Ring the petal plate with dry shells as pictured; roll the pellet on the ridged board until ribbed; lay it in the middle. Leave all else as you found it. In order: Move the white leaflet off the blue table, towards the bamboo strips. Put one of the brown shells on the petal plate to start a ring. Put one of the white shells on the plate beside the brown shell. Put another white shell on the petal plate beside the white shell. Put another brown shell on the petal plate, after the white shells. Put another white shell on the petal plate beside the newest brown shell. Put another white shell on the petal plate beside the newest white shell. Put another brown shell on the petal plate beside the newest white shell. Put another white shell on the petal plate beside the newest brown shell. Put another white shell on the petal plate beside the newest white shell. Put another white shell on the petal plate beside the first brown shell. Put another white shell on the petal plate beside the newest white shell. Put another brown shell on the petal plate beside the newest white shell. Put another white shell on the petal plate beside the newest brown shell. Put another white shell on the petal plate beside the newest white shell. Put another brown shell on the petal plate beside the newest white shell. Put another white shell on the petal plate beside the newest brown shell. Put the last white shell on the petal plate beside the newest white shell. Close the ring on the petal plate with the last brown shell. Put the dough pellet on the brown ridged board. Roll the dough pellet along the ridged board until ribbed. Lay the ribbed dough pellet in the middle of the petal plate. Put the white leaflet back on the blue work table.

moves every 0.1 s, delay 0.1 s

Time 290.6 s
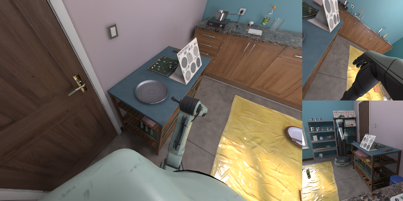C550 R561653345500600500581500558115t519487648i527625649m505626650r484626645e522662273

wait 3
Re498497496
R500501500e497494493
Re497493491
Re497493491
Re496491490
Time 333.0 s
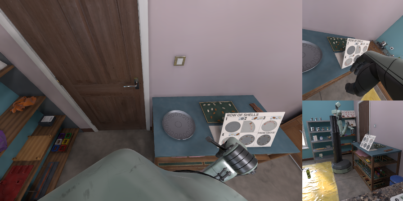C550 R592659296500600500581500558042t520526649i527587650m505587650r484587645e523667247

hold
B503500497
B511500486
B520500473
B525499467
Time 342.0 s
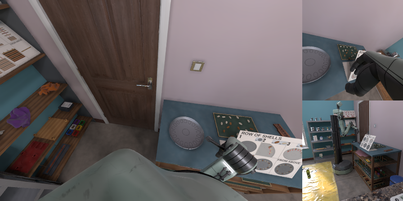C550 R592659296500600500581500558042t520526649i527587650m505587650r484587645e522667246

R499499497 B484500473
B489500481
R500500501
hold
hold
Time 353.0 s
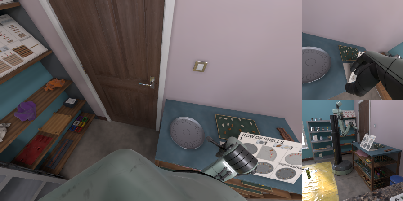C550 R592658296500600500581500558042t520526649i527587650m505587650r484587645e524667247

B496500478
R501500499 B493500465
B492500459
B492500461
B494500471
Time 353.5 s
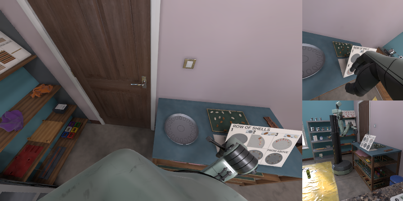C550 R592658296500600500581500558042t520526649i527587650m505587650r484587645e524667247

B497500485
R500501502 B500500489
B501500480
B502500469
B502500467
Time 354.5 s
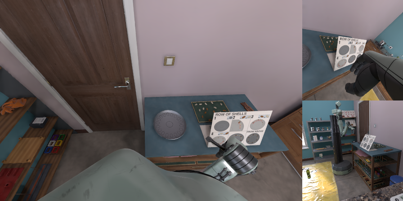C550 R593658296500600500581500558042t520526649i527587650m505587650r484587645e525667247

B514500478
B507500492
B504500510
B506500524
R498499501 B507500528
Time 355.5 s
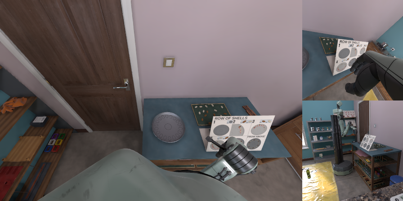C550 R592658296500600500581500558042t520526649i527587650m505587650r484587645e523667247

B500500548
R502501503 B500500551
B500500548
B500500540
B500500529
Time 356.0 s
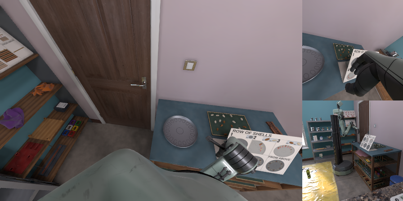C550 R592658296500600500581500558042t520526649i527587650m505587650r484587645e523667247

B500500513
R501501499 B496500497
B489500483
B485500477
B488500482
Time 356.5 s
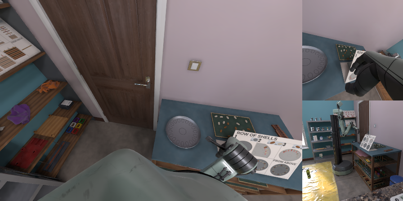C550 R592659296500600500581500558042t520526649i527587650m505587650r484587645e523667246

hold
hold
hold
hold
hold
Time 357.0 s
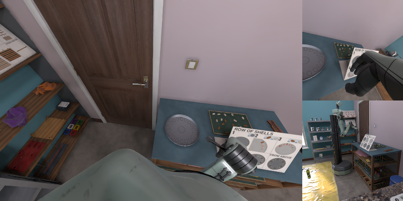C550 R592659296500600500581500558042t520526649i527587650m505587650r484587645e522667246

R498498498
hold
hold
hold
hold
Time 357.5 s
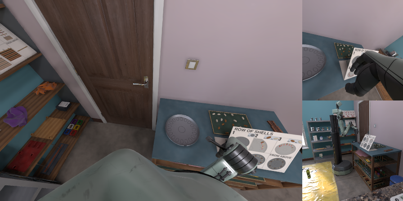C550 R592659296500600500581500558042t520526649i527587650m505587650r484587645e523667246

B500500497
B499500486
B498500470
R501500499 B497500458
B497500454
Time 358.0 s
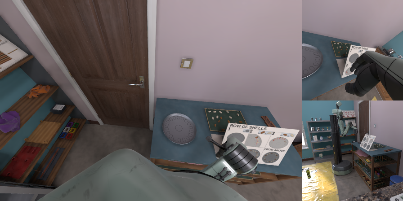C550 R592659296500600500581500558042t520526649i527587650m505587650r484587645e523667246

B497500458
B497500468
B499500483
B504500490
R500500502 B511500484
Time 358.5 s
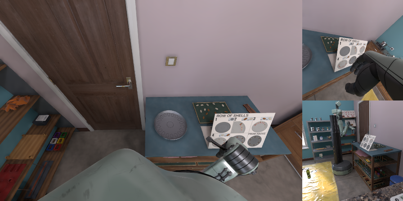C550 R592658296500600500581500558042t520526649i527587650m505587650r484587645e524667247

R501501501 B517500473
B519499470
R502501500 B514500478
B506500495
B501500512
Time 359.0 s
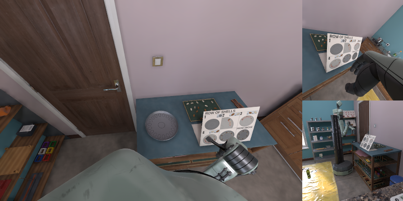C550 R591659296499600500581501558042t520526649i527587650m505587650r484587645e522667246

B500500527
R498499501 B501500539
R501501503 B502500547
B503500551
B503500548
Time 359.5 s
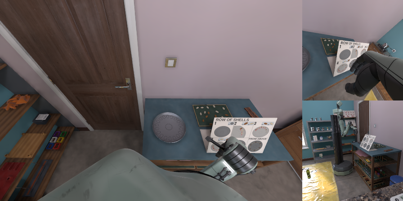C550 R592659296500600500581500558042t520526649i527587650m505587650r484587645e523667247

B502500540
B501500528
B500500514
R502500498 B497500509
B491500515
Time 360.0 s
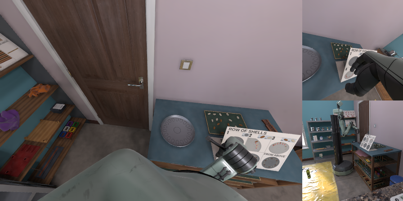C550 R592659296500600500581500558042t520526649i527587650m505587650r484587645e523667247

B487500521
B490500517
B496500504
B498500487
B497500470
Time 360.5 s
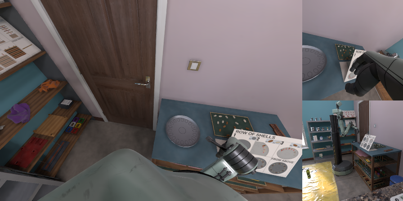C550 R592658296500600500581500558042t520526649i527587650m505587650r484587645e524667247

B496500458
B495500452
R498499498 B495500452
B496500457
B497500469
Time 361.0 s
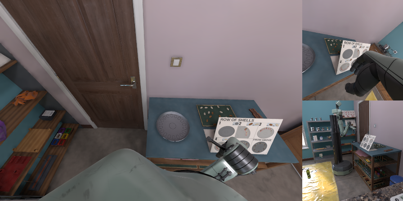C550 R592658296500600500581500558042t520526649i527587650m505587650r484587645e524667247

B498500484
R499500501 B503500491
B510500483
R501500501 B516500472
B518500470
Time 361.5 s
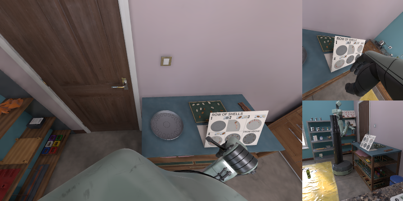C550 R593658296500600500581500558042t520526649i527587650m505587650r484587645e524667247

B513500478
hold
hold
hold
hold
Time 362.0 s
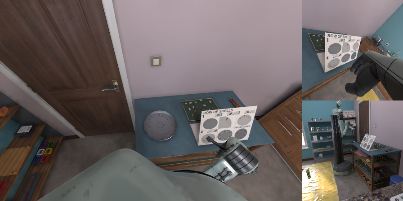C550 R593658296500600500581500558042t520526649i527587650m505587650r484587645e525667247

hold
R502501501
hold
hold
B501500503
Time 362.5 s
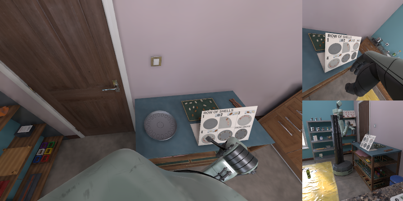C550 R592658296500600500581500558042t520526649i527587650m505587650r484587645e524667247

B504500512
B507500524
B508500528
B506500520
B503500510
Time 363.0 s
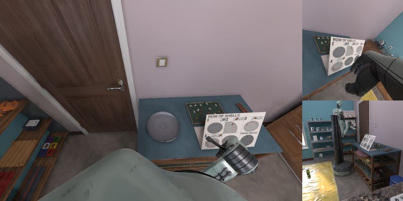C550 R592659296500600500581500558042t520526649i527587650m505587650r484587645e523667246

B500500513
B499500527
B500500541
R499500502 B500500549
B500500551
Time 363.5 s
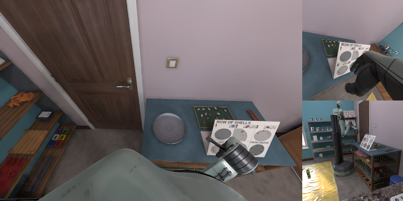C550 R592658296500600500581500558042t520526649i527587650m505587650r484587645e524667246

R500500501 B500500548
B500500539
R500500499 B500500526
B500500511
R501500499 B495500495
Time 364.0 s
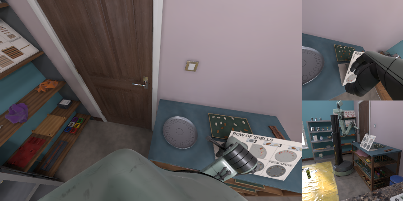C550 R592658296500600500581500558042t520526649i527587650m505587650r484587645e524667247

B488500482
B485500477
B489500483
B496500489
B499500484
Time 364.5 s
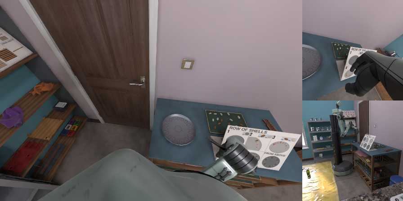C550 R593658296500600500581500558042t520526649i527587650m505587650r484587645e525667248

R504503503 B498500470
B496500458
R498498496 B496500455
B496500459
B497500470
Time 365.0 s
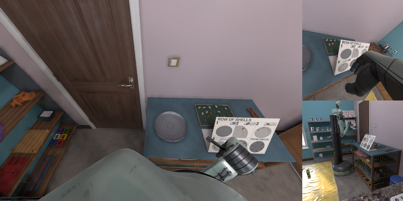C550 R592658296500600500581500558042t520526649i527587650m505587650r484587645e524667248

B499500485
R500501503 B504500490
B511500482
R501500499 B517500472
B517500470
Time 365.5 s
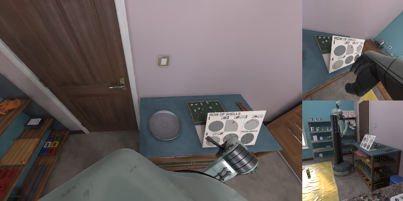C550 R592658296500600500581500558042t520526649i527587650m505587650r484587645e524667247

B512500479
B505500495
R496498499 B503500513
B506500525
B507500527
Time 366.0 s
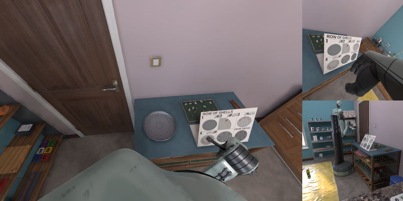C550 R593658296500600500581500558042t520526649i527587650m505587650r484587645e525667248

R503502503 B505500519
R502501501
hold
hold
hold
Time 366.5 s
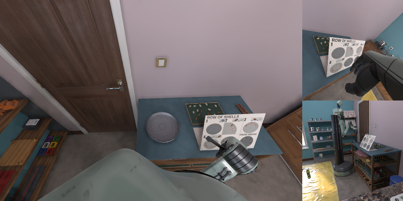C550 R592658296500600500581500558042t520526649i527587650m505587650r484587645e524667247

hold
hold
hold
hold
B500500501
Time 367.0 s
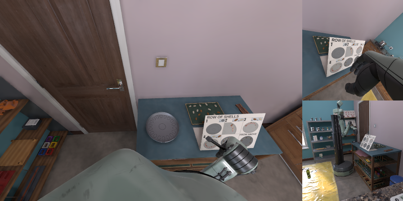C550 R592658296500600500581500558042t520526649i527587650m505587650r484587645e524667247

B500500508
B500500521
R500500501 B500500535
B500500546
B500500552
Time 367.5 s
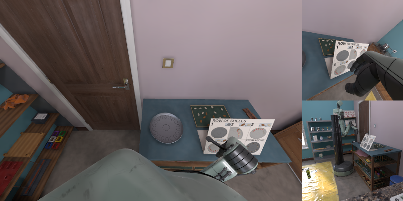C550 R592658296500600500581500558042t520526649i527587650m505587650r484587645e524667246

R499500501 B500500552
B500500548
B500500540
R500500499 B500500527
B500500512
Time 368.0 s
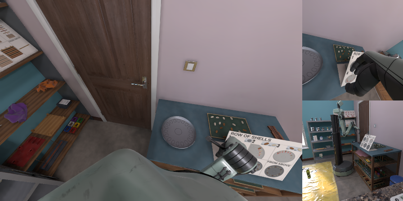C550 R592658296500600500581500558042t520526649i527587650m505587650r484587645e523667247

R501500498 B496500497
B490500484
B486500477
B489500481
B495500489
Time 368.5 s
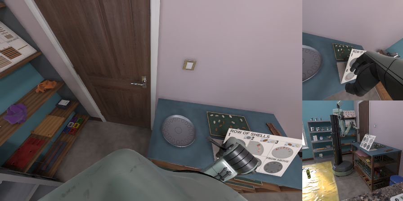C550 R592658296500600500581500558042t520526649i527587650m505587650r484587645e524667248

B498500485
B498500472
B497500460
B496500454
R499498497 B495500455
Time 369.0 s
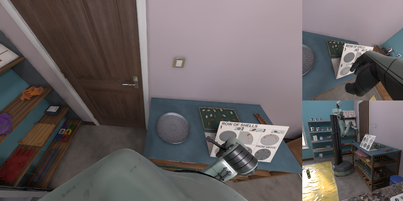C550 R592659296500600500581500558042t520526649i527587650m505587650r484587645e523667247

B496500463
B498500476
B500500489
R500501502 B506500488
B514500477
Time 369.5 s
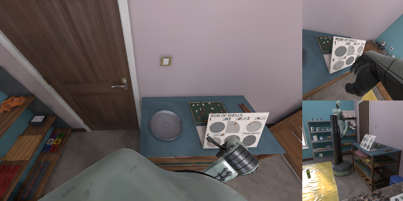C550 R592658296500600500581500558042t520526649i527587650m505587650r484587645e524667247

R501501500 B518500470
B515500473
B508500485
B504500502
B505500519
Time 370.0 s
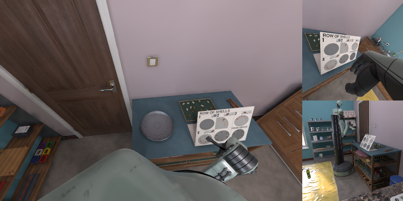C550 R592659296499600500581500558042t520526649i527587650m505587650r484587645e523667247

B507500528
R502501503 B507500525
B504500514
B501500511
B499500520
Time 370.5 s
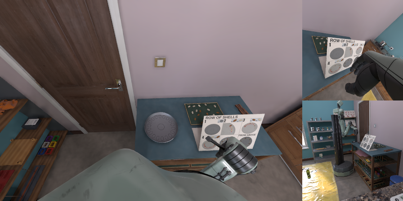C550 R592659296500600500581500558042t520526649i527587650m505587650r484587645e522667246

B499500534
B500500545
R501501503 B500500550
B500500550
B500500544
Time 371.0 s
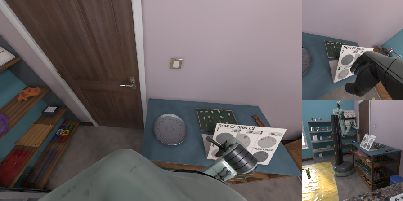C550 R592659296500600500581500558042t520526649i527587650m505587650r484587645e523667246

B500500534
R500500499 B500500520
hold
R502500499
R501500499
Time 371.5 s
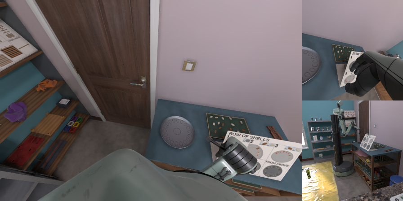C550 R592658296500600500581500558042t520526649i527587650m505587650r484587645e523667247

hold
hold
hold
hold
hold
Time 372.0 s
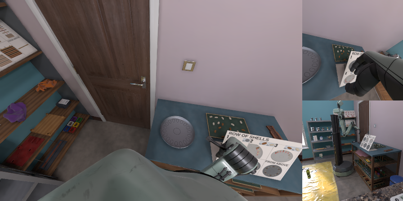C550 R592658296500600500581500558042t520526649i527587650m505587650r484587645e523667247

B495500504
B490500510
B489500511
B494500504
B497500490
